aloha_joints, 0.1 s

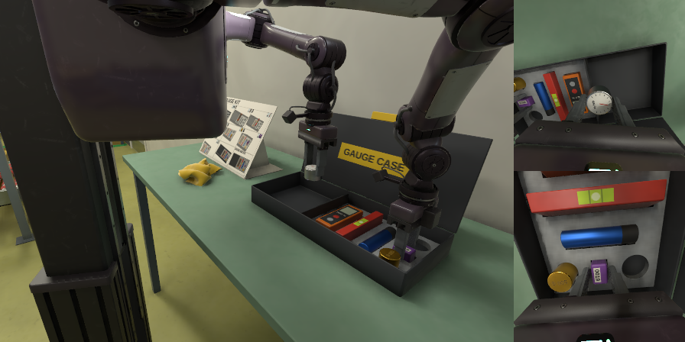R joints 89 0 -129 67 -53 13 -135, 519 -19 855, 0 0 -100, 90 44 0, 36. L joints 95 53 -109 121 -75 -6 168, 386 201 972, 0 0 -100, -19 98 0, 46. Torso joints 819. Base. Camera 108 -460 1229, 17 92 -36, 98 -18 1
[1.660, 0.916, -1.906, 2.113, -1.314, -0.097, 2.939, 0.42, 1.556, 0.008, -2.253, 1.176, -0.921, 0.224, -2.349, 0.33, 0.819, 0.000, 0.000, 0.000]

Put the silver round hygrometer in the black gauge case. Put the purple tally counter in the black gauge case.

[1.660, 0.917, -1.905, 2.114, -1.314, -0.097, 2.940, 0.33, 1.597, 0.026, -2.234, 1.221, -0.945, 0.229, -2.337, 0.38, 0.819, 0.000, 0.000, 0.000]
